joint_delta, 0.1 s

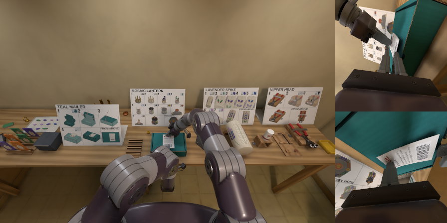R joints -8 68 9 64 -127 -37 72, 594 -2 88, 15 51 -85, -96 29 1, 0. L joints -43 52 64 67 43 -82 91, 480 0 94, 98 0 -18, -18 2 -98, 13. Torso joints 785. Base. Camera 24 -1 864, 72 0 -70, 0 -100 0

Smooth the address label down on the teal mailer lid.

R499485502513496501504500 L546415547586454486529511 B500500500
